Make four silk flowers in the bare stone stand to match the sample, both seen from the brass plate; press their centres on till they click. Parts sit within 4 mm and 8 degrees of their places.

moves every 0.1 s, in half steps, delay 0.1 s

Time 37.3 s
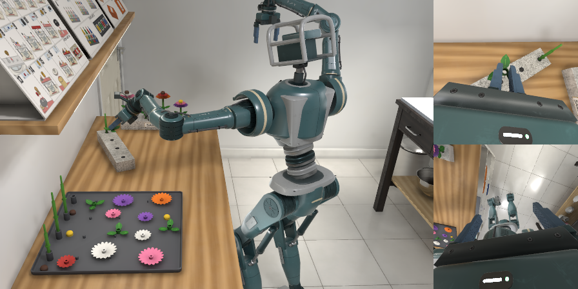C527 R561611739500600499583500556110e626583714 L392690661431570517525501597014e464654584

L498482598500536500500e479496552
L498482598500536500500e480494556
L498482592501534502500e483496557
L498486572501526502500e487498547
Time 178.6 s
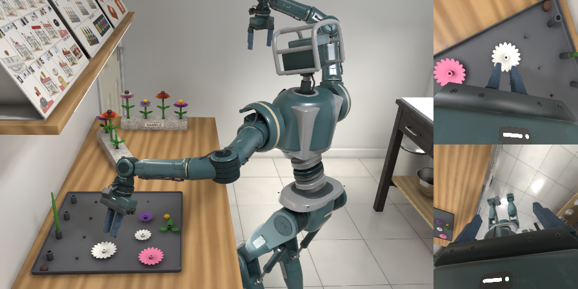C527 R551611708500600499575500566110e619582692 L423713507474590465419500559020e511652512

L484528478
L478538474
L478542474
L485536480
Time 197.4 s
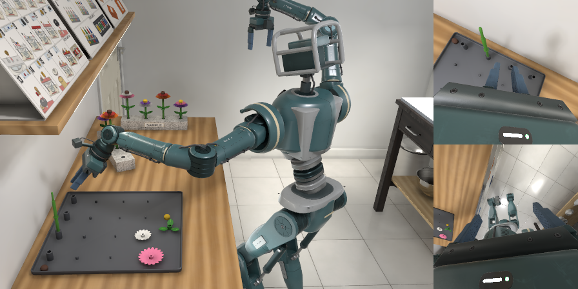C527 R551611708500600499575500566110e619583691 L389688534439577481470499595025e494653521

L496502445497490503500
L500502474
L499500492
L500500500
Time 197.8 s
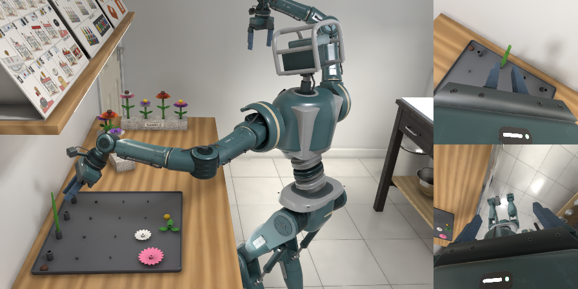C527 R551611708500600499575500566110e619583692 L388689521438575475463500593025e495654520

hold
hold
hold
L489518494
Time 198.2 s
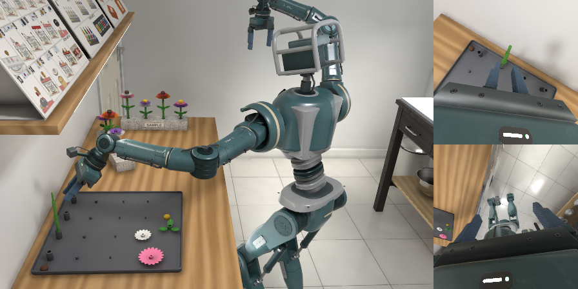C527 R551611708500600499575500566110e619583692 L388689521438575475463500593025e495654520

L478536490
L469546487
L466548486
L469538487501500502500
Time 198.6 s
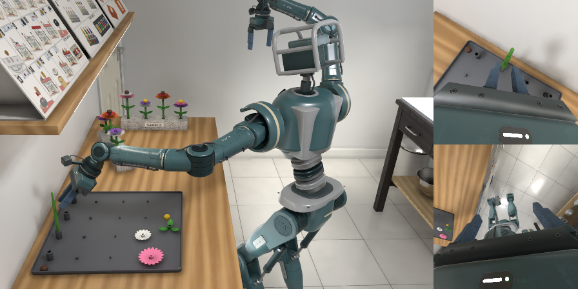C527 R551611708500600499575500566110e619583692 L382696519439575475463500593025e492653522

L476526489
hold
L497504497
L500500500
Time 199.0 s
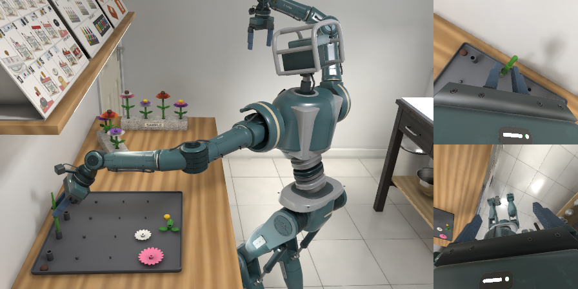C527 R551611708500600499575500566110e619583692 L378701517438575475463499593025e488653526

hold
L500500500500500500474
L500500500
hold
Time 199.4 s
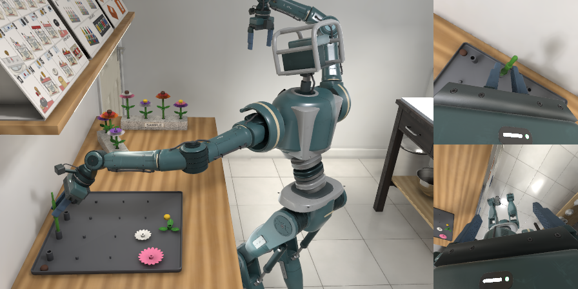C527 R551611708500600499575500566110e619583692 L378701517438574475463499593019e488653527

hold
hold
hold
L500496500
L500478500
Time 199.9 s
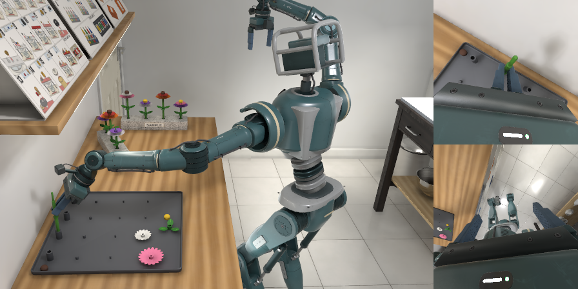C527 R551611708500600499575500566110e619583692 L378701517438574475463499593008e488653527

L500458500
L501450502
L504454509
L510462535500506500500
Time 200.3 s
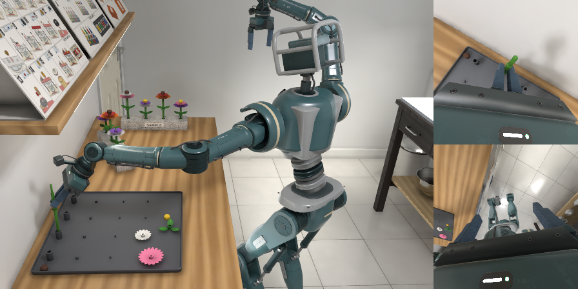C527 R551611708500600499575500566110e619583692 L378693518438575476463499593008e488653526

L517470560500510500500
L522480584500514500500e513504490
L525486600500518500500e512506493
L528490603500518500500e507504497
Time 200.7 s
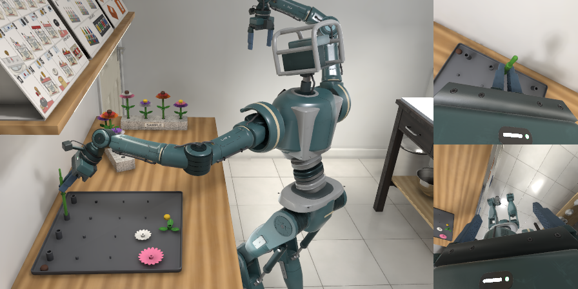C527 R551611708500600499575500566110e619583692 L383687532436574481471500596008e490653524

L529494605499518498500e502502499
L529496605499520498500
L527498606502520499500
L527496606502518499500
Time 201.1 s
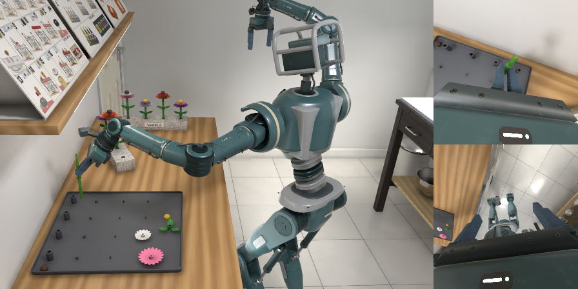C527 R551611708500600499575500566110e619583692 L389685554434574489484500599008e491654523

L530496607500518500500
L529496605500520500500
L529496605500520500500
L529494605502518499500
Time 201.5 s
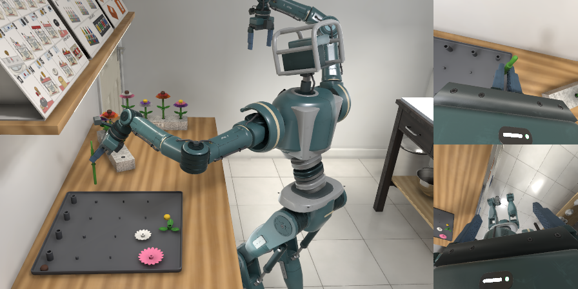C527 R551611708500600499575500566110e619583692 L396684577433574499498500600008e488653526

L527494606502518499500
L529496605500518500500
L529496605500520500500
L528496603500520500500
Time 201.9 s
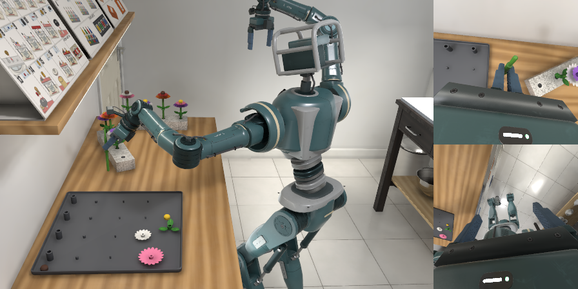C527 R551611708500600499575500566110e619583692 L402683600434574508512500599008e482652532

L528496603500518500500
L530502607500518500500
Re501500502 L529508605500520500500e466492553
L528512603500520500500
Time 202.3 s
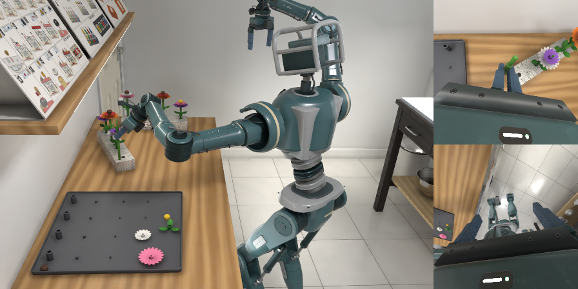C527 R551611708500600499575500566110e619583692 L409683622435574517525500597008e475652542

L525512596502518499500
L522516578502514499500
L514512555500510500500
L509506527
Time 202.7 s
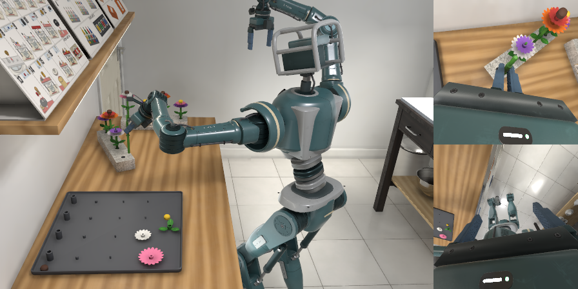C527 R551611708500600499575500566110e619583692 L414686641438574525537500593008e469651553

L503502507
hold
hold
L485500489
L468502481
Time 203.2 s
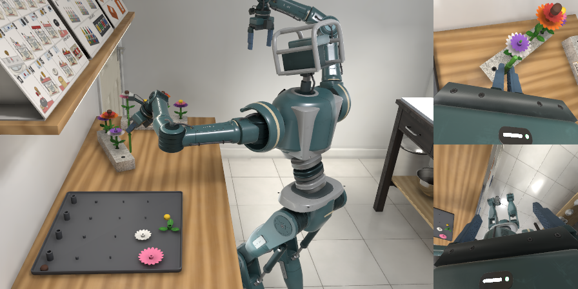C527 R551611708500600499575500566110e619583692 L415687643438575525538500593008e468651556

L464506476
L470510480
L483510490
L494512496
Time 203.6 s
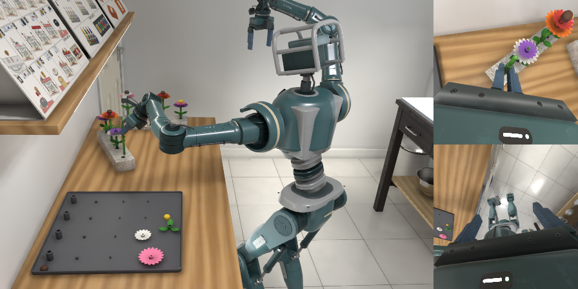C527 R551611708500600499575500566110e619583692 L408688639438575525538500593008e469652554

L500516500
L500520500
L500528500
L500534500
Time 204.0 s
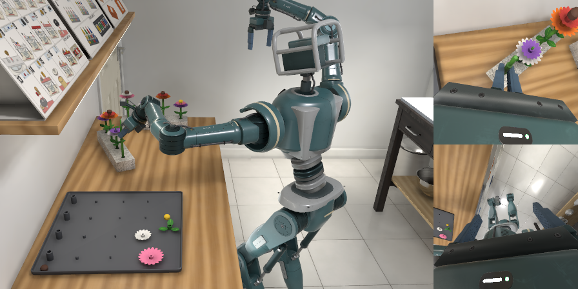C527 R551611708500600499575500566110e619583692 L407691638438574525538500593008e469652554

L500534500
L500530500
L500516500
hold
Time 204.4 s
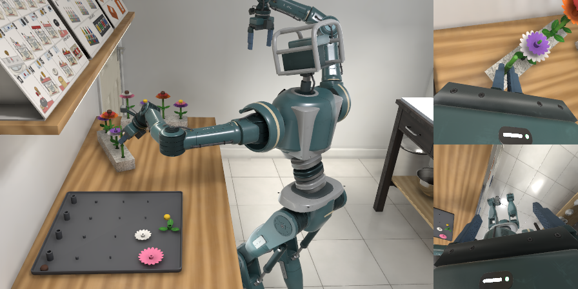C527 R551611708500600499575500566110e619583692 L407698638438575525538500593008e469654554

L500502500
hold
L500502500500500500518
hold
hold
